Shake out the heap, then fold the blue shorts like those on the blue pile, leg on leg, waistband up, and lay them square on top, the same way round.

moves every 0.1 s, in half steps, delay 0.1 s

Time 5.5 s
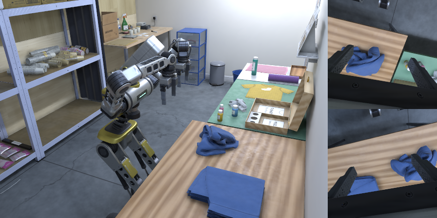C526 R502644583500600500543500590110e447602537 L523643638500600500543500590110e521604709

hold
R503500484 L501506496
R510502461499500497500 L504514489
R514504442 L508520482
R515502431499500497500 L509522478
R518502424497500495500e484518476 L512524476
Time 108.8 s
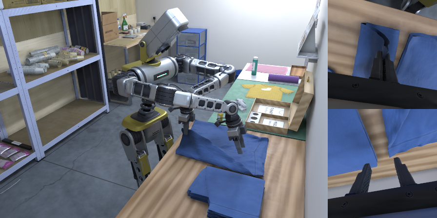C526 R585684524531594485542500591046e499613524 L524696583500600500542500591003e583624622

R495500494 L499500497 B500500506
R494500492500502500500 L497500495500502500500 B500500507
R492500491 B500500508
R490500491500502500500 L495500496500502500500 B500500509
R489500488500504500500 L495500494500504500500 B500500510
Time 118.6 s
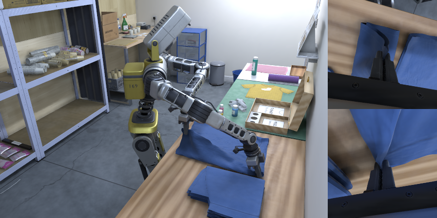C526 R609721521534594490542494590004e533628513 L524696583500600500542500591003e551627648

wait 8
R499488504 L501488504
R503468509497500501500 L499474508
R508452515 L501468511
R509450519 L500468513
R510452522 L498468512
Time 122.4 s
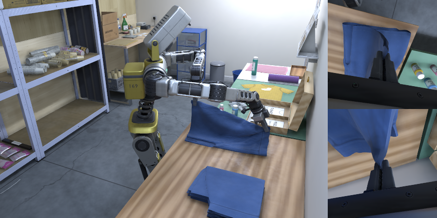C526 R637697587546588492542486590004e557623551 L543680639500600500543500590003e552622711

R509526524 L518546541
R508526521503500499500 L516548536
R508526521 L513548533
R509524519 L511550531e481514526
R508524521501500498500 L512550529
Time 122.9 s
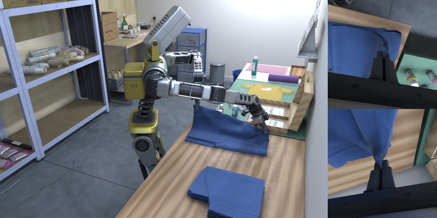C526 R639704593547588493542485589004e557629560 L547694650500600500543500590003e545627721

R507526519503500499500 L511550525
R505526516503500499500 L509550524
R505524516 L508546521
R503514511 L504528514
hold
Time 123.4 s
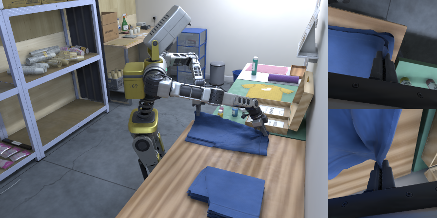C526 R640710598547588494542483589004e557634567 L549706656500600500543500590003e541632725

hold
hold
hold
hold
R502500501
hold
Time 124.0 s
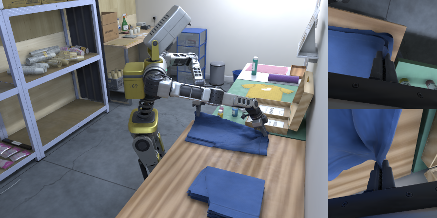C526 R640710597548588494542483589004e557634567 L549706655500600500543500590003e541632725

R502500501
hold
hold
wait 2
R494486486 L491476481
R486472470499500502500 L484452459
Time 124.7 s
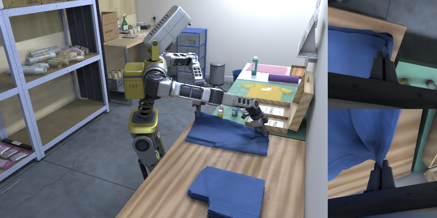C526 R640709596548588494542483589004e557633565 L548704654500600500543500590003e542632724

R482468463499500504500 L478444451
R482470465 L478446451
R484470465497500503500 L480448452
R484472465 L478448449e531476449
R484472465499500504500 L476448448e530470445
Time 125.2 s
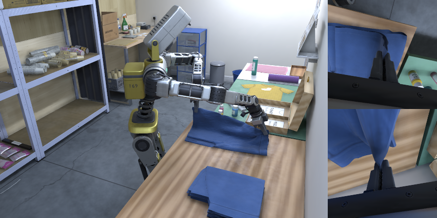C526 R635701587545589492542486590004e556625551 L542689640500600500543500590003e551627711

R485472462499500504500 L477450447
R484474464 L478454445
R482476463497500501500 L476456442
R481478460497500503500 L477458440
R483480461499500504500 L477460440
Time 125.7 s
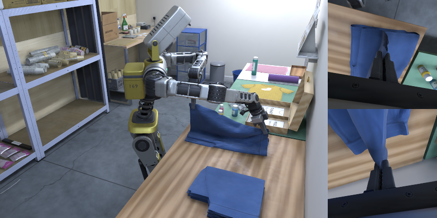C526 R631693576543590491543489590004e553619540 L536676624500600500543500590003e557620693

R483482461499500504500 L476464442
R483484461499500504500 L476468442
R484488459499500504500 L476472444
R484488459 L477476447
R482492463497500501500e485486474 L480480452
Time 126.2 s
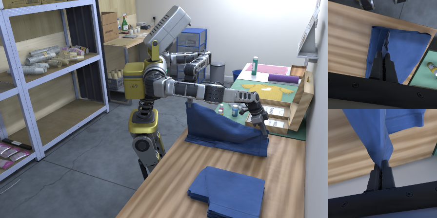C526 R626689565541591490543491590004e548616531 L529667609500600500543500590003e559616675

R484496465497500503500e486486479 L480486456
R487496469497500503500 L484492464
R488500471 L487496469
R492504479497500501500 L490500478
R495504488 L495504490
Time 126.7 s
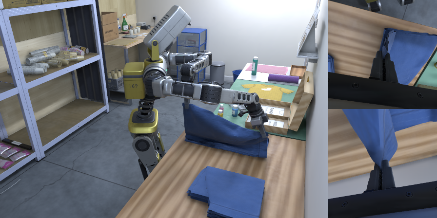C526 R623689557539591488543493590004e545614526 L526665600500600500543500590003e557614664

R497506501498500499500 L501512504
R503508511 L504516514
R509510519501500498500 L509520524
R511510526503500497500 L513522531
R511512531 L517526539
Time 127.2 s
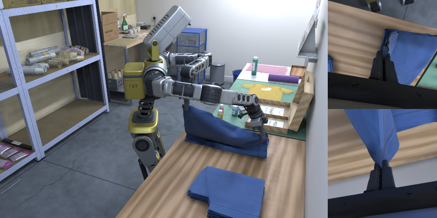C526 R623691559540591488543494590004e547615528 L527669603500600500543500590003e558617669

R514512534503500499500 L518528541
R514514536503500499500 L519530546
R514516536501500496500 L519532546
R514516534501500496500 L519534546
R514516534 L519534546
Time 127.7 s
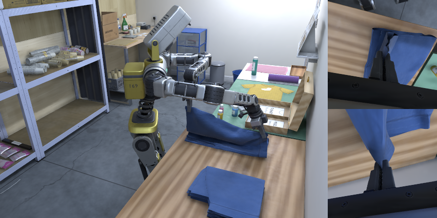C526 R627695570542590490542491590004e551618535 L532679616500600500543500590003e558622683

R515516532503500497500 L517532545
R513516531 L517534545
R512516529501500496500 L518534541
R512516529 L517532539
R509516526503500499500 L515530538
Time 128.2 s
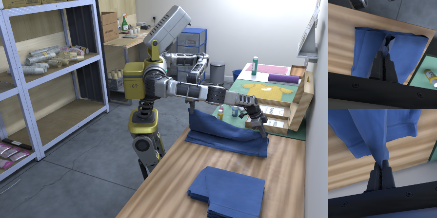C526 R631700578544589491542489590004e554622543 L537688628500600500543500590003e556626697

R509516526 L516530536
R509514524503500499500 L514530534e489502536
R507516523 L513528533e488504532
R509514519503500499500 L511526531e487506534
R509514519503500497500 L512526529e486510531
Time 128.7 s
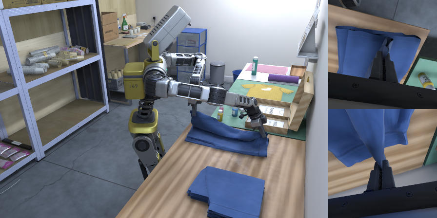C526 R633704584545589492542487590004e556626549 L541696637500600500543500590003e552628708

R509514519 L512526527e487508529
R507514519 L511526526
R505506510 L507514517
R501502503 L503504505
hold
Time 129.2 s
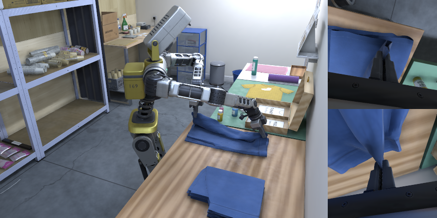C526 R635707588546589493542485590004e556629553 L543701643500600500543500590003e550630713

hold
hold
hold
R501500503498502499500 L500502506495500503500
R505500506496502501500 L500504513490498505500
R506498508495500503500 L500504515487498507500
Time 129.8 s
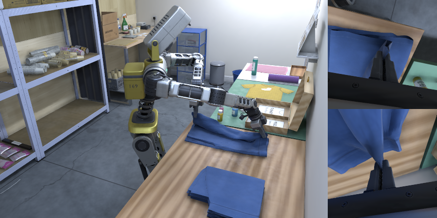C526 R635707588546589492543486589004e557629555 L543702643499600497542503590003e548630716

R506498506495500503500 L500504515488500505500
R507498504493500502500 L501504515488500505500
R506500506493500502500 L501506515489500507500
R508500507493500502500 L500506515489500507500
R506498506495500503500 L500504515490500505500
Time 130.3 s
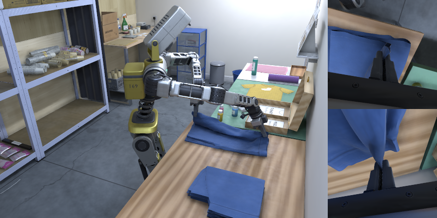C526 R637707590543589486543493590004e557630562 L543703648493599485541516590003e541631726

L499502508493500502500
L499500502
hold
hold
hold
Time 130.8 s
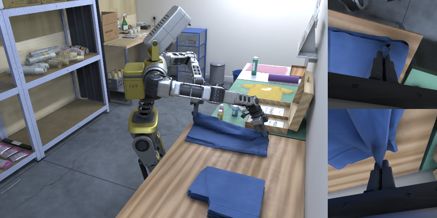C526 R638706591543589485543494590004e557631563 L543703649492598483541519589003e539631728

hold
hold
hold
R505508506498500499500 L503510509497500501500
R507514511 L507520517
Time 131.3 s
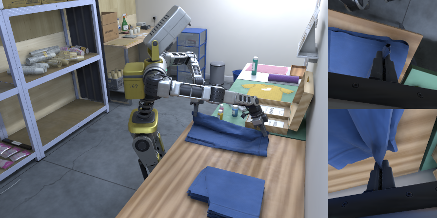C526 R638707591543589485543495590004e557631565 L544704650492598482541520589003e538631729

R506518514499500497500 L509524519497500501500
R505516512 L509522518
R503516509 L510522516497500501500
R505516512498498499500 L508524515
R505516510 L507524513497500501500
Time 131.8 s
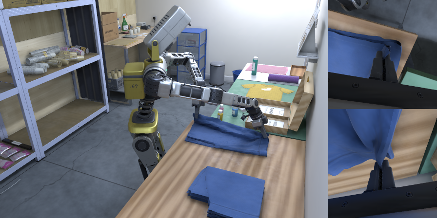C526 R639712594544588484542495590004e556636572 L546711655490598480541522588003e535633732

R503518509 L507522511
R502518507 L505522510497500501500
R501518504 L504522508
R500516506 L505522506497500501500
R501516504 L505520506
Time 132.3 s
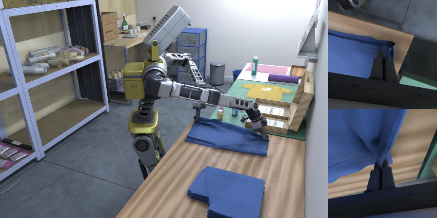C526 R640716596544588484542495591004e554641579 L548717657489597478541524588003e533636733

L503512505
R499504502
hold
hold
hold
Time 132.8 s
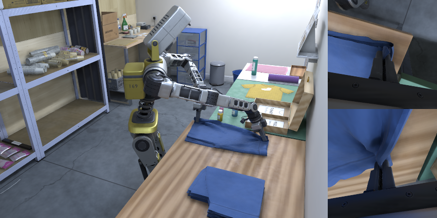C526 R640718597544588484542495591004e553642581 L548718658489597478541525588003e533636733

R501500498500500500532 L500500500500500500533
hold
hold
R500500500
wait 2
R499500502
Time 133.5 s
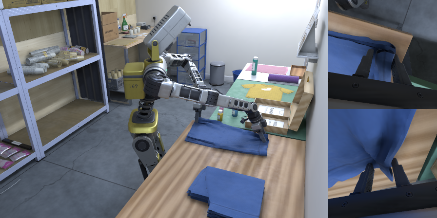C526 R640718597544588484542495591036e554642581 L548718658489597478541525588036e533636733

R501498504503502499500 L503500505
R501494509504502499500 L506498508
R499486508504500499500 L506490508498500499500
R497476510504500499500 L505480510500500500500
R498464506504500499500 L506468508503500499500
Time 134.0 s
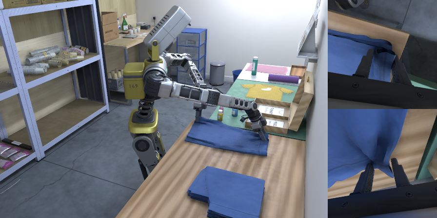C526 R640715598545588486543492590036e555639576 L549716660489597478541525588036e532635734

R494454505 L506456508505500497500e503470505
R491444501503500499500 L506446508507500498500
R485438500502500501500 L506442506507500498500
R477438499503500505500 L505442506506500495500
R468440500501500509500 L505444506506500494500
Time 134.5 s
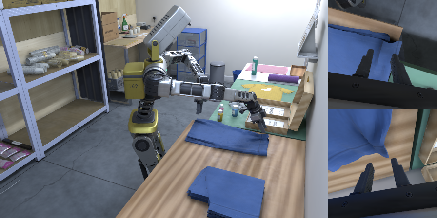C526 R636699599544589489543490590036e558626564 L551701661492598483542519589036e532627736

R461442498501498511500 L503448505506500494500
R455446496503498511500 L503452505506500495500
R447448494503500509500 L501454504506500495500
R441450494501500509500 L501456503506500495500
R437452493501500511500e487454460 L501460503506500494500
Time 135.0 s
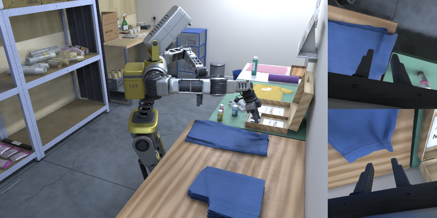C526 R623684598536593491543492590036e557614551 L551688663498599488542512590036e531621737

R435456492501500511500 L499462502506500494500
R431458493501500511500 L499466502506500495500
R427462494503500511500 L501468503506500495500
R425466493502500513500 L501470503504500495500e501478498
R423468492502500513500 L500474500501500496500
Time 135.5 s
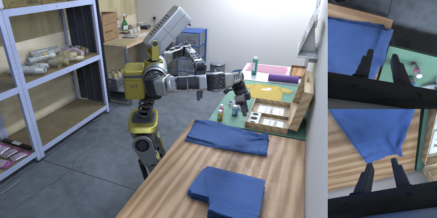C526 R603673596527596492543495590036e552604540 L551678663503600493543505590036e532616737

R420470494504500514500 L500476500501500496500
R420472496503500516500 L502476501503500497500
R420476496501500515500 L502478501503500497500
R418476495501498515500e481480475 L503480499501500496500
R418476495503500516500 L502482501502500494500
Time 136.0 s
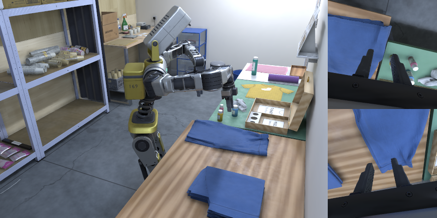C526 R578664594513599495543499590036e546599531 L552671663507600495543501590036e532612736

R430480497503500511500 L500486500
R463492499502500507500 L500492500
hold
hold
hold
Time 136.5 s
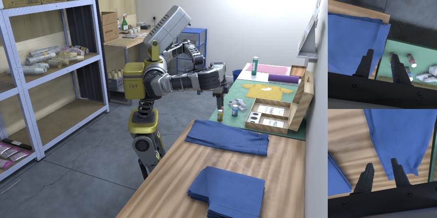C526 R571662593509600496543500590036e544598528 L552670664508600496543500590036e532611736

B500500497
B500500485
B500500468
L501500496 B500500453
R499500497 B500500443
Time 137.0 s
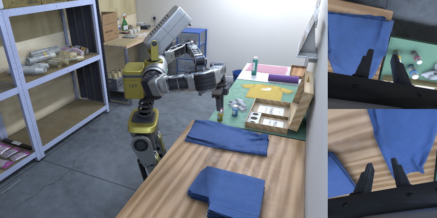C526 R568662585508600495551500586036e535598522 L555670656508600495551500586036e541611731

R499500497 B500500441
B500500447
B500500460
L499500502 B500500477
R501500503
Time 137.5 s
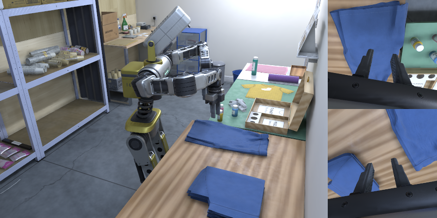C526 R560662568508600494565500576036e516598512 L559670641507600494565500576036e559611717

hold
R501500503 L499500502
hold
hold
R491504516502508501530 L498500508500508500530
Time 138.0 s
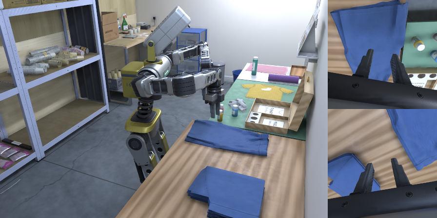C526 R560663569507600494566500575036e517598513 L559670642507600493565500576036e559611717

R480508529503516499500 L495502515500516500500
R475510538503520499500 L493504517501520498500
R474512542504522499500 L493506517501522498500
R472516543506524500500 L492510518500524500500
R472520543507526498500 L491512520500526500500
